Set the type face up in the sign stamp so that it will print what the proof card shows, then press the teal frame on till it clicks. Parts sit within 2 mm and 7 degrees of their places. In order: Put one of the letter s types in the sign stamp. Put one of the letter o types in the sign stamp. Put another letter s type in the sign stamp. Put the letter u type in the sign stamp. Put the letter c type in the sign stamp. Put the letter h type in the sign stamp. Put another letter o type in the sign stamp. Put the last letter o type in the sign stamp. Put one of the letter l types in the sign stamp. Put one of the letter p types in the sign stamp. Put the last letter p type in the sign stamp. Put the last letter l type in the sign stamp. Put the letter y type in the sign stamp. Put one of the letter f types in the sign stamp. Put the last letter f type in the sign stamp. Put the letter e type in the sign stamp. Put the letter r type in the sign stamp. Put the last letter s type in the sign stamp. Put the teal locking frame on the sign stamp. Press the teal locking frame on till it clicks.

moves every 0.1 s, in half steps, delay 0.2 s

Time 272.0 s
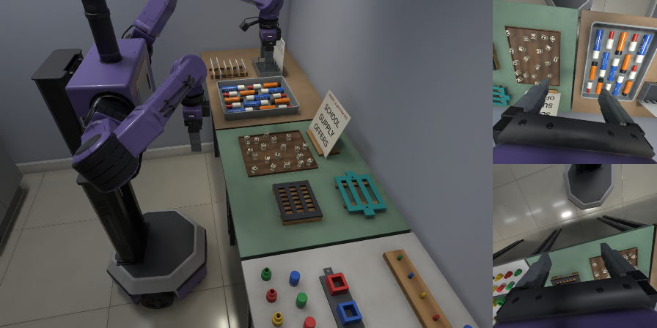C543 R462652438500600500490500599094e434602359 L517636534500600500490500599094e438573561

hold
B500500498
B500500492
B500500483
B500500474
B500500466
L500500497 B500500459
R499500498 L500500497 B500500451
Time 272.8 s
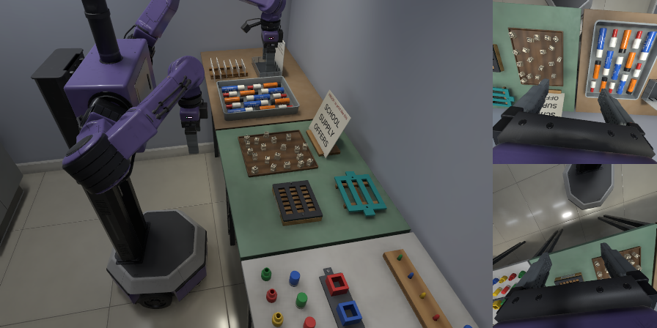C543 R460652435500600500494500600094e429602357 L519636529500600500494500600094e441573559

B500500444
B500500438
B500500433
R499500498 L499498498 B500500427
L499498498 B500500422
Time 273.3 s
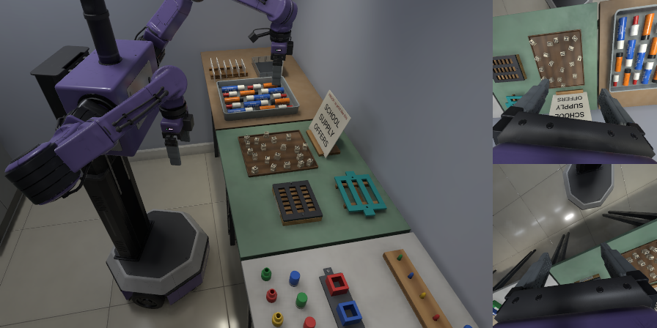C543 R449652420500600500515500599094e400602349 L526636500500600500515500599094e458573543

B500500419
R497500500 B500500416
L499500498 B500500414
B500500412
B500500412
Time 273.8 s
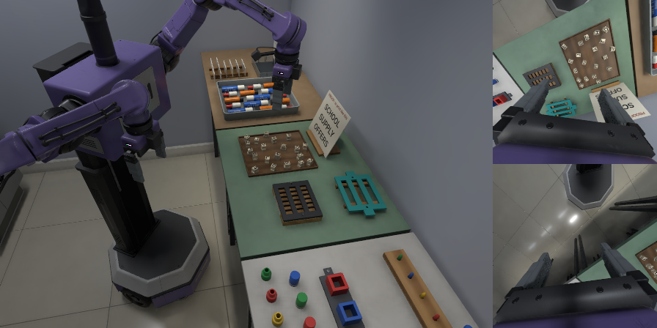C543 R432652405500600500539500592094e369602349 L526636462500600500539500592094e470573524

B500500413
B500500414
B500500416
B500500419
B500500423
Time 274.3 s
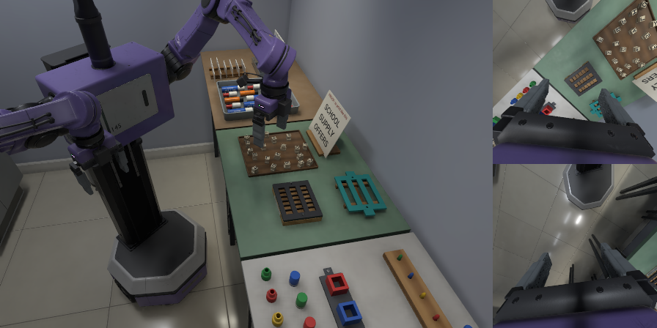C543 R403652393500600500568500573094e322602363 L512636414500600500568500573094e480573489

B500500427
B500500433
B500500439
B500500445
L502500503 B500500452
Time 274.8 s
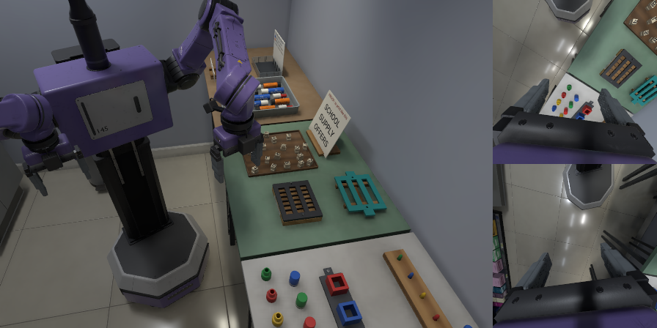C543 R381652390500600500584500555094e298602378 L492636385500600500584500555094e479573468

B500500460
B500500468
R503498500 B500500475
L503500500 B500500484
R504500499 L504500502 B500500492
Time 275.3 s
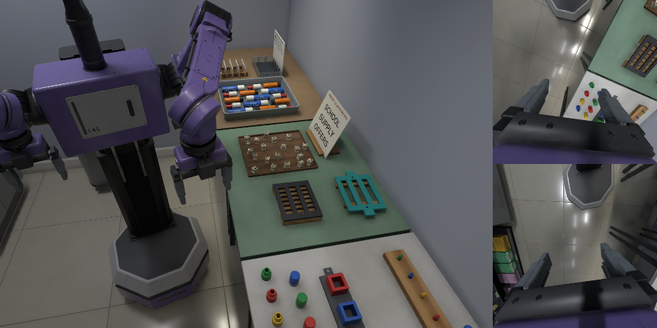C543 R366652392500600500592500540094e282602395 L474636368500600500592500540094e476573451

B504500498
R503500500 B513500500
B524500501
B535500501
B545500501
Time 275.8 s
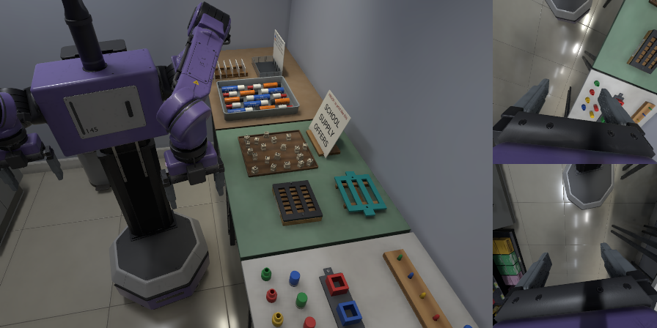C543 R365652391500600500593500538094e281602395 L473635365500600500593500537094e476573448

B554500500
B560500500
B565500500
B569500500
B571500499
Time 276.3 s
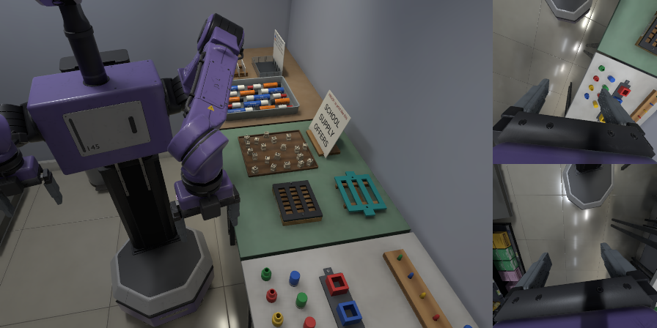C543 R374652369500600500593500538094e290602372 L482636343500600500593500538094e485573426

B570500499
B568500500
B564500500
B559500500
B551500500
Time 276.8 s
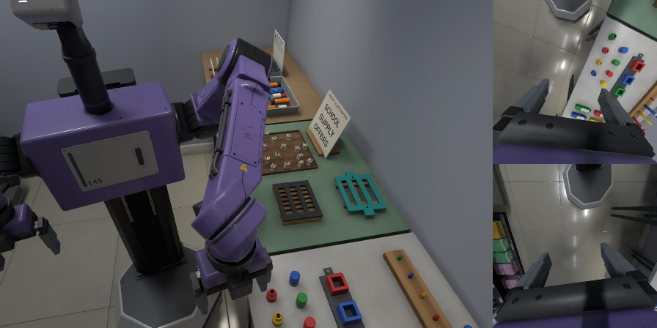C543 R388652335500600500593500538094e304602339 L495636309500600500593500538094e499573393

B542500500
B532500500
B521500500
B510500500
B502500503
